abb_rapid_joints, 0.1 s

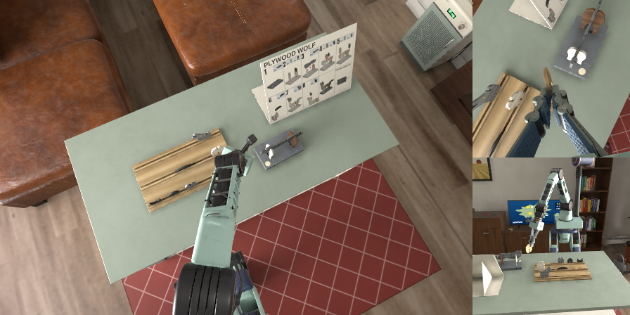R joints 33 29 1 107 -18 22 31, 505 -336 192, 26 -30 -92, -74 -67 0, 5. Torso joints 366. Base. Camera 270 -198 1153, 24 -11 -96, -43 -90 0
MoveAbsJ [33.4,29.5,1.4,106.6,-18.4,22.4,31.3], vmax, fine, tool0;
g_MoveTo 5.1;
Set_torso [366.2];
Set_base [0.0,0.0,0.0];

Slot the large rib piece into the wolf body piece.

MoveAbsJ [48.0,29.6,13.0,104.2,-15.8,23.9,13.5], vmax, fine, tool0;
g_MoveTo 0.0;
Set_base [0.0,-0.1,0.0];
